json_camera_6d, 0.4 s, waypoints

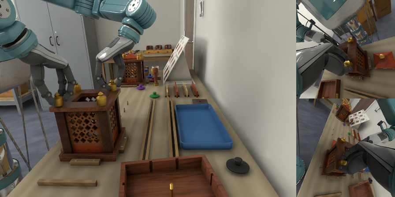R -229 -3 491, 5 94 34, 51 -32 80, 16, tips 15 30 124, 25 62 126, 6 62 125. L -107 -43 588, 5 94 34, 87 -21 44, 17, tips 16 -31 124, 25 -63 125, 6 -63 125. Base. Camera 1153, -5 -94 -34
{"right": {"position": [-0.229, -0.003, 0.491], "rotation": [-0.859, -0.128, 0.495, 0.509, -0.316, 0.801], "gripper": 0.016, "thumb": [0.015, 0.030, 0.124], "index": [0.025, 0.062, 0.126], "middle": [0.006, 0.062, 0.125]}, "left": {"position": [-0.107, -0.043, 0.588], "rotation": [-0.485, -0.271, 0.832, 0.873, -0.208, 0.441], "gripper": 0.017, "thumb": [0.016, -0.031, 0.124], "index": [0.025, -0.063, 0.125], "middle": [0.006, -0.063, 0.125]}, "base": [0.000, 0.000, 0.000]}

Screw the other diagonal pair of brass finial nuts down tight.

{"right": {"position": [-0.227, -0.003, 0.491], "rotation": [-0.304, -0.314, 0.899, 0.951, -0.154, 0.268], "gripper": 0.001, "thumb": [0.018, 0.049, 0.118], "index": [0.022, 0.051, 0.123], "middle": [0.006, 0.055, 0.122]}, "left": {"position": [-0.108, -0.044, 0.587], "rotation": [0.218, -0.351, 0.911, 0.974, 0.023, -0.224], "gripper": 0.003, "thumb": [0.016, -0.049, 0.118], "index": [0.023, -0.054, 0.122], "middle": [0.005, -0.056, 0.121]}, "base": [0.000, 0.000, 0.000]}
